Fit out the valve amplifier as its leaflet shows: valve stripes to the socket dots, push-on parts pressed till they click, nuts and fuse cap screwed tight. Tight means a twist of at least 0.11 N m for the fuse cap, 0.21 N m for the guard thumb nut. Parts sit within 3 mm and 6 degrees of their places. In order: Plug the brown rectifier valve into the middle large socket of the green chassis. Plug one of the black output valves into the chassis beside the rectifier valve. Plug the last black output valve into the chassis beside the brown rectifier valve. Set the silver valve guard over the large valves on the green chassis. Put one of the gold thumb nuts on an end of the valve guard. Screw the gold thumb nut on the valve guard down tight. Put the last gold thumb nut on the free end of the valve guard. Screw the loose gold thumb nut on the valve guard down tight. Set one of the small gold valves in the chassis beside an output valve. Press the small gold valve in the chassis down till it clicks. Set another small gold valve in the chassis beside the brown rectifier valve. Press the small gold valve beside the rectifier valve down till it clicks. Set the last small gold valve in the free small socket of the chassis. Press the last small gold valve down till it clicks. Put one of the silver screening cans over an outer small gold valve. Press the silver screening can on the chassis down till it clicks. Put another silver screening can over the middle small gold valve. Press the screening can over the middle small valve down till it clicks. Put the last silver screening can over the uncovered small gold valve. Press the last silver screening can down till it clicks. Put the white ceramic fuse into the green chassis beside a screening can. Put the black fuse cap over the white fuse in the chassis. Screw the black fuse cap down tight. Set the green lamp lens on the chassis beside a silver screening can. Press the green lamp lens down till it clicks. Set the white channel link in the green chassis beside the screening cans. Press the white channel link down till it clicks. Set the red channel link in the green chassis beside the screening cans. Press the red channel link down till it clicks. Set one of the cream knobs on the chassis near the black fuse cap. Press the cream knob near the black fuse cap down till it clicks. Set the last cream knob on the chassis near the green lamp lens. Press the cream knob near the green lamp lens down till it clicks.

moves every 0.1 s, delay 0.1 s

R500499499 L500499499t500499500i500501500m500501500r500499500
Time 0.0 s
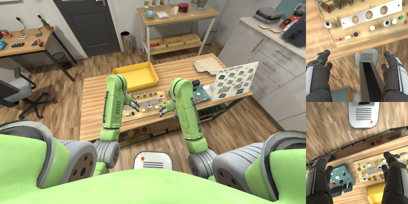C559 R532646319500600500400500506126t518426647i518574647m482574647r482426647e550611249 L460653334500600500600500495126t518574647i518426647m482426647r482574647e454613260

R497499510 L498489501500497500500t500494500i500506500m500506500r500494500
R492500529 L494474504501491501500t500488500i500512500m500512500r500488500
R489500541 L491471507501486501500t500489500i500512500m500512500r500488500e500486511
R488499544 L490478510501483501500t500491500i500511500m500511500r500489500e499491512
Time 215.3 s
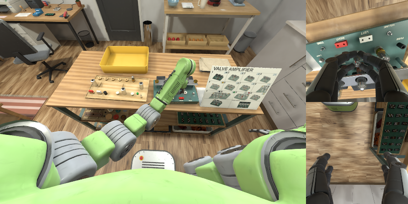C559 R652650273500600500502500600126t518426647i518574647m482574647r482426647e582613253 L546645364504598517404499527000t519509645i518493644m482487645r482514645e495611299

L496473499
L489469502500499500500i500492501
L480466507
L470470513500498500500
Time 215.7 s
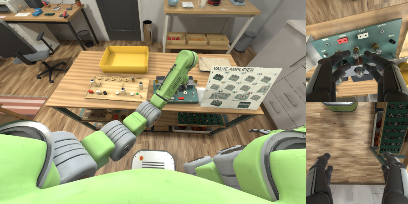C559 R651650272500600500502500600126t518426647i518574647m482574647r482426647e581613252 L543635364504599517404500526032t519524646i518476646m482476646r482524646e495606301

L461476519
L456482521499498500500
L454486520499497501500
L453489520500497501500
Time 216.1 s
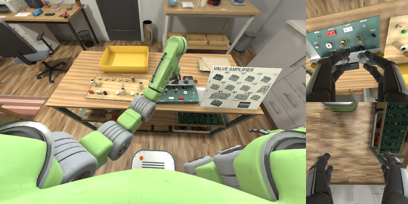C559 R652650272500600500502500600126t518426647i518574647m482574647r482426647e581613252 L529624372504599516403500524034t519525647i518475647m482475646r482525646e489600306

L454493520500497500500
L454495521500497500500
L453497522500497501500
L452499521500497501500
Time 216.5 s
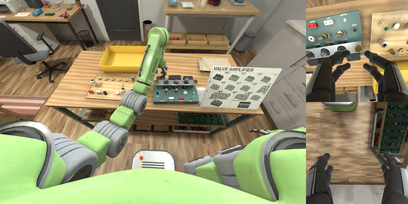C559 R652650272500600500502500600126t518426647i518574647m482574647r482426647e581613252 L509621382503599516402500519034t519525647i518475647m482475646r482525646e479598311

L453502521501497500500
L453505521501498500500
L454508520501498500500
L455513519500497500500
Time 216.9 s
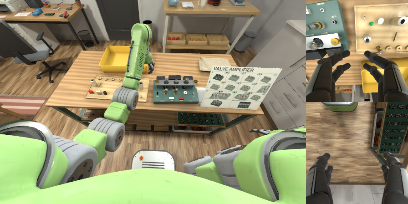C559 R652650272500600500502500600126t518426647i518574647m482574647r482426647e582613252 L489622392502599516401500516034t519525647i518475647m482475646r482525646e470597316

L456517519500497500500
L459522518501498500500
L463527516501498500500
L469532513501498500500
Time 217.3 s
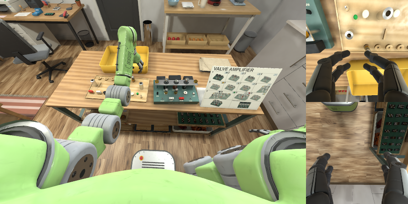C559 R652650272500600500502500600126t518426647i518574647m482574647r482426647e582613252 L470629401502599516401500512034t519525647i518475647m482475646r482525646e461599321

L477535509
L486536505501499501500
L492531502
L497518500
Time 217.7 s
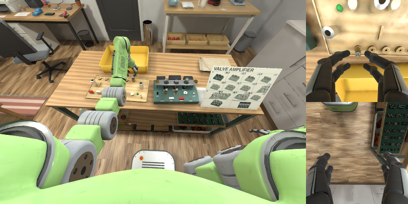C559 R652650272500600500502500600126t518426647i518574647m482574647r482426647e582613252 L460644406501599516401500510034t519525647i518475647m482475646r482525646e456602321

Le499492495
Le500491496
Le499489496
Le499490497
